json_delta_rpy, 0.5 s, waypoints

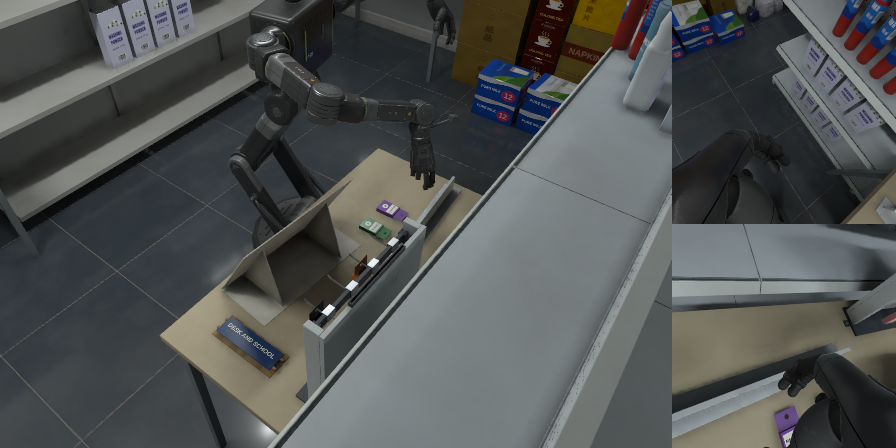R 566 -181 166, -9 33 -94, 52 -79 -33, 63, tips 15 8 124, 24 86 125, 7 86 125, -10 40 66, -22 39 59. L 420 335 371, 26 -68 -69, -42 -72 55, 63, tips 15 -7 124, 24 -86 126, 6 -85 125, -10 -40 66, -21 -39 60. Base. Camera 903 -1482 1279, -32 62 -71, 89 45 0

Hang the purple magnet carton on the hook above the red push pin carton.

{"right": {"position": {"x": -49.6, "y": -24.7, "z": -73.2}, "rotation": {"roll": -20.1, "pitch": 12.2, "yaw": -27.8}, "grip": 0.66, "thumb": {"thumb_x": -0.4, "thumb_y": 0.2, "thumb_z": 0.0}, "index": {"index_x": -0.1, "index_y": -0.5, "index_z": 0.0}, "middle": {"middle_x": 0.0, "middle_y": -0.3, "middle_z": 0.0}, "ring": {"ring_x": 0.0, "ring_y": 0.0, "ring_z": 0.1}, "little": {"little_x": 0.6, "little_y": 0.3, "little_z": -0.8}}, "left": {"position": {"x": -0.3, "y": -0.1, "z": 0.1}, "rotation": {"roll": 0.0, "pitch": -0.1, "yaw": 0.0}, "thumb": {"thumb_x": 0.1, "thumb_y": -0.1, "thumb_z": 0.0}, "ring": {"ring_x": -0.1, "ring_y": 0.1, "ring_z": 0.0}, "little": {"little_x": 0.3, "little_y": 0.0, "little_z": 0.0}}, "base": {"forward": 0.1, "left": 0.2, "turn_left": 0.0}}
